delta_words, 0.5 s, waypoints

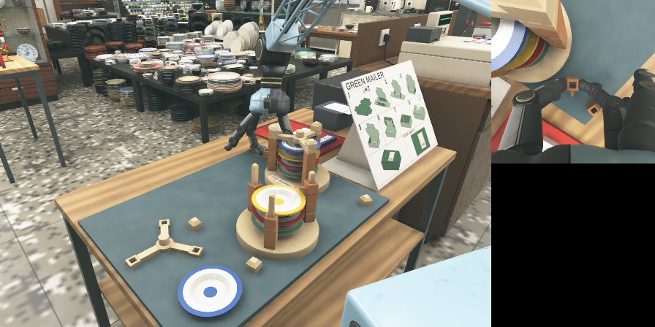R 63 422 890, -4 97 -25, -98 1 21, 16, tips 0 -22 175, 30 112 167, 0 18 177, -30 111 168. Camera 480, 0 47 88, 100 0 0

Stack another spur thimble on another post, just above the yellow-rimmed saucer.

R left 1 up 132 near 38 tipleft 1 close 15t500512496i500487508m500480492r500486508
